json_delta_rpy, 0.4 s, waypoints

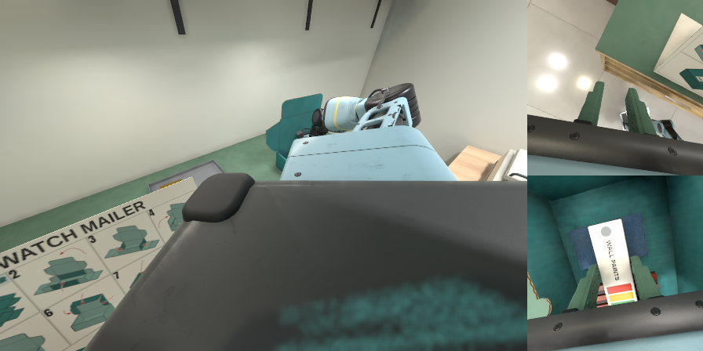R 81 -772 920, 15 16 -98, 73 -68 0, 41. L 433 242 1080, 39 -16 -91, -38 -93 0, 30. Base. Head -73 41. Camera 80 -80 1416, 22 -72 -66, -96 -29 0

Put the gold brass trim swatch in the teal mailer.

{"right": {"position": {"x": -0.8, "y": -0.2, "z": -6.5}, "rotation": {"roll": -0.1, "pitch": 0.1, "yaw": 0.0}, "grip": 0.46}, "left": {"position": {"x": 0.0, "y": 0.0, "z": -0.1}}}
